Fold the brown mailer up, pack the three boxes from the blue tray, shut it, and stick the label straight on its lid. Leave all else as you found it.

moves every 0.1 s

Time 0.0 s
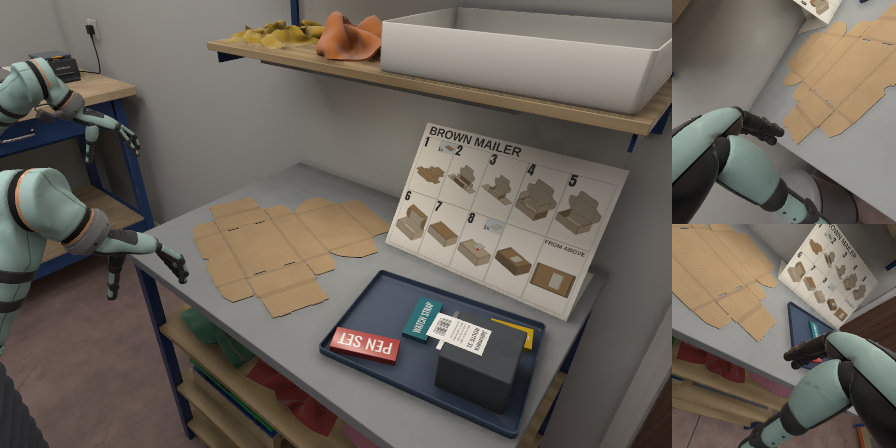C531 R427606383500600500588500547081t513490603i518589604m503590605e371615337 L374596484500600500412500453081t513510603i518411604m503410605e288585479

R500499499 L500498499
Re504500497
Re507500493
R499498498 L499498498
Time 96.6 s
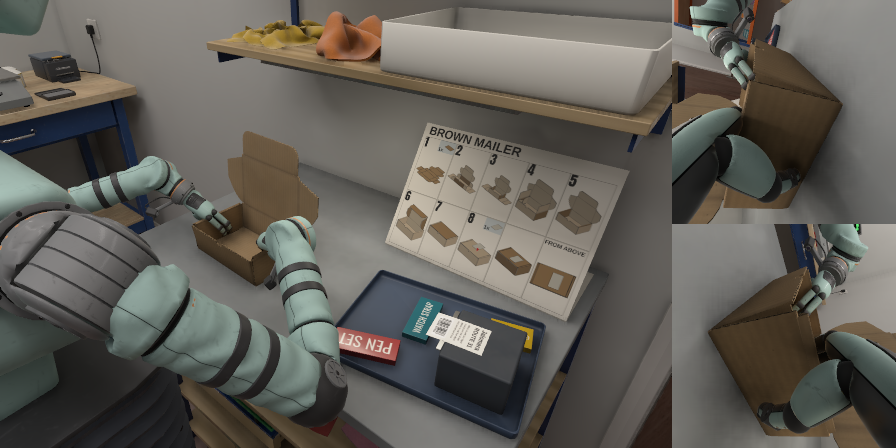C531 R468643449519587547427480566032t513521604i518567605m503565605e492620345 L429646485545587522426521564005t510467602i518451604m504448604e330620460

R503501499501500501500t500505499i500493499
R502500500t500505499i500493499
Rt500504499i500493499m500495499
Rt500505499i500491499m500493499
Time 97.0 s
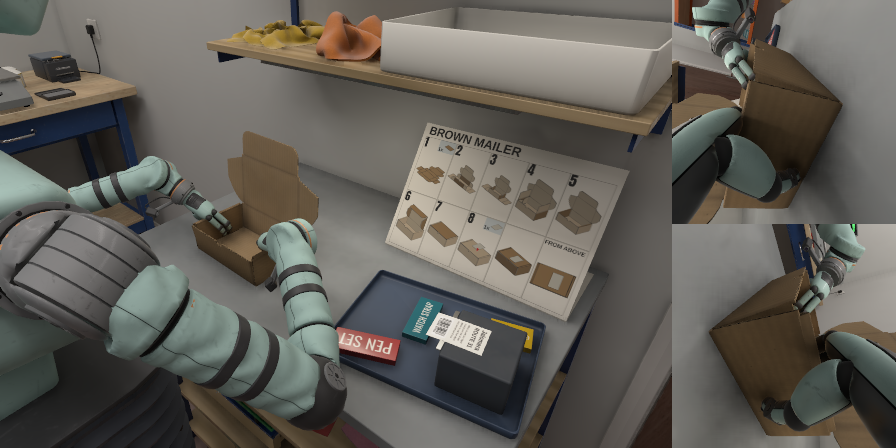C531 R468643449518586548427479565026t513526603i518565605m503564605e492620345 L429646485545587522426521564005t510467602i518451604m504448604e330620460

Rt501506499i500490499m500493499
Rt501506499i500490499m500492499
Rt501507498i499489498m501492498
Rt501509498i499488498m501491498
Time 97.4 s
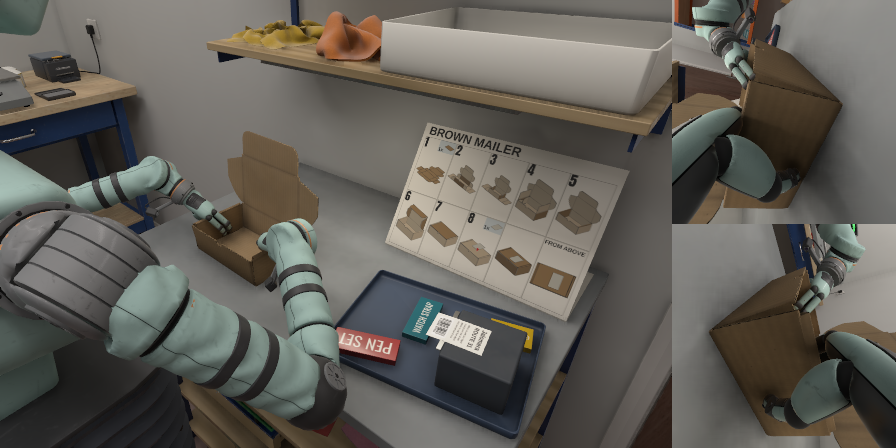C531 R468643449518586547427479565021t513529603i518563605m503562606e492620345 L429646485545587522426521564005t510467602i518451604m504448604e330620460

R502504499t501510497i499488498
R503511499t501511496i500487497m500491497
R503513500t502512496i500487497m500490497
R501512500e495506499
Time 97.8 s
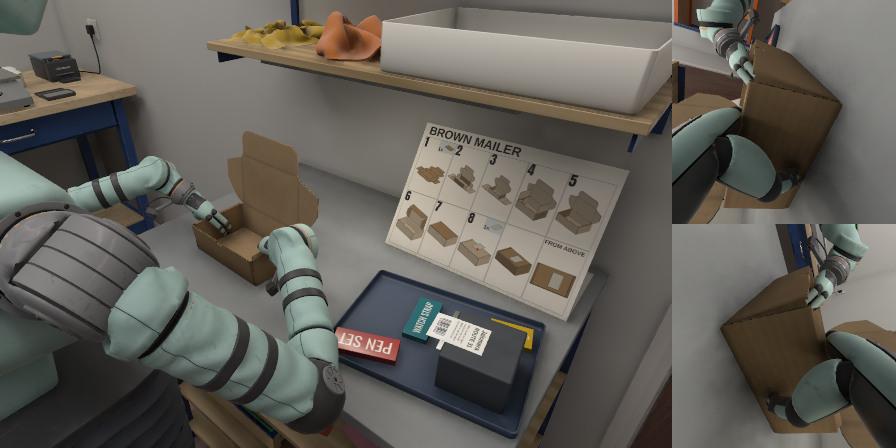C531 R468645449518586548427479565011t512533601i518556604m504557604e491621344 L429646484544587522426521564005t510467602i518451604m504448604e330620460

R501512501i500493498m500494499e494506499
R501514501i500493498m500495499
R501515501t503508498i500496499
hold
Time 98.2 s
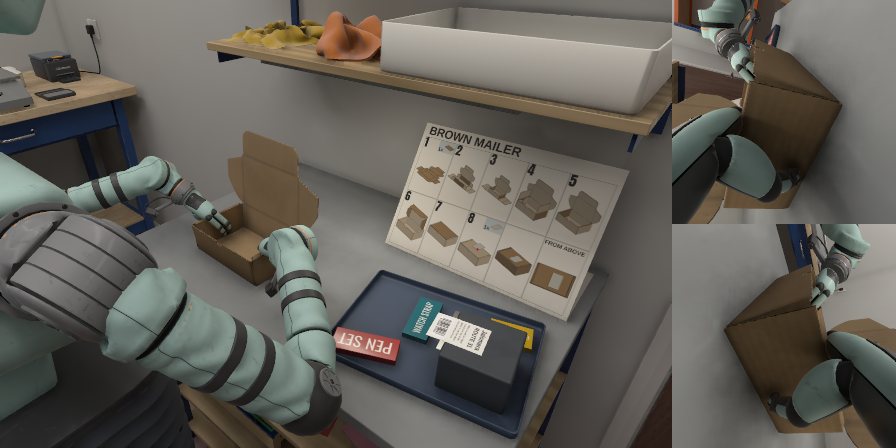C531 R468646449518587547428479566006t511533601i518550603m504552603e490621344 L429646484545587522426521564005t510467602i518451604m504448604e330620461

L501511501
Rt504510497i500496499m500496500
hold
hold
R502505502 L501505501
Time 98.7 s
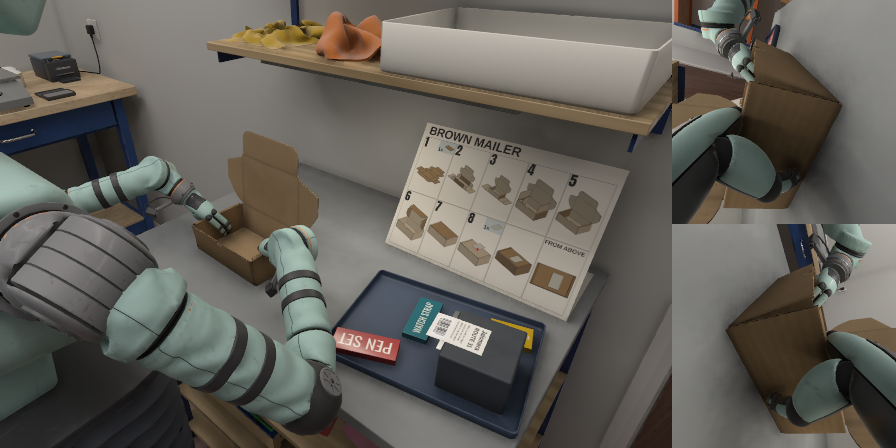C531 R468646448517587546428480567005t510533602i518550603m503551604e490621344 L429646484544587522426521564005t510467602i518451604m504448604e330620461

R502500502t503510497i500496499 L501500501t503490497i500508497
R501499502t501503499i500498499m500499499 L501499501t501497499i500503499m500501499
Rt499499500i500501500m500501500 Lt499501500i500499500m500499500
Rt499498500 Lt499501500
